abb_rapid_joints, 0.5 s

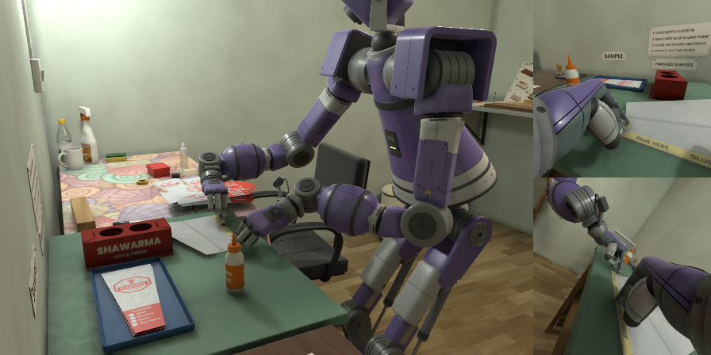R joints 45 26 -13 71 97 -83 -89, 471 -134 11, 5 52 -86, 6 85 52, 0, tips 21 44 80, 17 48 124, 6 43 74, -10 40 67. L joints 27 12 -49 105 -51 -70 111, 474 25 12, 62 -25 -75, -66 -68 -32, 0, tips 21 -44 81, 18 -45 124, 6 -44 74, -10 -40 66. Torso joints 445. Base. Camera 675 989 458, -27 -92 -27, -96 29 -1
T_ROB_R: MoveAbsJ [45.1,26.2,-12.9,71.3,97.0,-82.9,-89.4], vmax, fine, tool0;
T_ROB_R: g_MoveTo 0.0;
T_ROB_R: Set_thumb [21.1,43.7,80.3];
T_ROB_R: Set_index [17.3,47.6,124.3];
T_ROB_R: Set_middle [5.9,43.5,74.4];
T_ROB_R: Set_ring [-10.0,40.0,66.5];
T_ROB_L: MoveAbsJ [27.3,11.7,-49.3,105.2,-51.1,-70.4,110.8], vmax, fine, tool0;
T_ROB_L: g_MoveTo 0.0;
T_ROB_L: Set_thumb [20.8,-43.9,80.6];
T_ROB_L: Set_index [18.1,-44.8,123.5];
T_ROB_L: Set_middle [6.3,-43.7,74.2];
T_ROB_L: Set_ring [-10.1,-40.1,65.7];
Set_torso [445.4];
Set_base [0.0,0.0,0.0];

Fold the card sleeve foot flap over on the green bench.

T_ROB_R: MoveAbsJ [45.2,28.9,-11.8,81.2,97.2,-83.8,-79.3], vmax, fine, tool0;
T_ROB_R: Set_thumb [21.1,43.9,80.1];
T_ROB_R: Set_index [16.8,47.4,124.2];
T_ROB_R: Set_middle [6.0,43.5,74.6];
T_ROB_R: Set_ring [-9.8,39.7,66.1];
T_ROB_L: MoveAbsJ [27.5,11.5,-49.2,102.9,-50.5,-69.9,111.3], vmax, fine, tool0;
T_ROB_L: Set_thumb [20.8,-44.3,80.9];
T_ROB_L: Set_index [15.2,-53.4,126.2];
T_ROB_L: Set_middle [6.3,-43.7,74.7];
T_ROB_L: Set_ring [-10.1,-40.1,65.6];
Set_torso [444.2];
Set_base [0.0,0.1,0.0];
